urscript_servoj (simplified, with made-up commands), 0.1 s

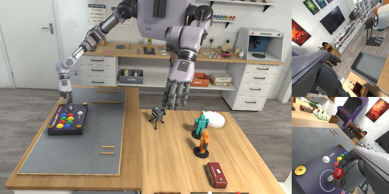R joints -20 51 91 86 -48 -64, 331 -478 1006, 0 0 -100, 70 72 0, 28, tips 14 25 124, 22 67 126, 5 68 125, -12 42 56, -28 39 51. L joints 40 -3 105 -3 -108 -1, 590 255 1362, 0 0 -100, -100 0 0, 96, tips 15 12 123, 26 -105 124, 5 -106 125, -16 -106 122, -40 -102 103. Torso joints 747. Base. Camera 1241 411 1723, -81 -32 -48, -40 91 7
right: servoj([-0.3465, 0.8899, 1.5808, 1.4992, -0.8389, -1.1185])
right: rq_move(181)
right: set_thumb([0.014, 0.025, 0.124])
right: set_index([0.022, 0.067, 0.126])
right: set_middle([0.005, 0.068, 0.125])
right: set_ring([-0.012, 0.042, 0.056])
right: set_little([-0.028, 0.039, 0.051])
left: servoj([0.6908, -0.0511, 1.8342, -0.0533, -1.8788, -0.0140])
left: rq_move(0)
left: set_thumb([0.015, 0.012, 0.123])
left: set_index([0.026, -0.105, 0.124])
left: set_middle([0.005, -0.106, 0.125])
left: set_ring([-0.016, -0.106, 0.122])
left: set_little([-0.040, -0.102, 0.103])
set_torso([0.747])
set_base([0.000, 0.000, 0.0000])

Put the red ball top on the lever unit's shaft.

right: servoj([-0.3101, 0.8334, 1.5199, 1.4756, -0.8624, -1.1698])
right: rq_move(220)
right: set_thumb([0.016, 0.037, 0.121])
right: set_index([0.021, 0.061, 0.124])
right: set_middle([0.005, 0.063, 0.124])
right: set_ring([-0.011, 0.041, 0.057])
right: set_little([-0.027, 0.040, 0.051])
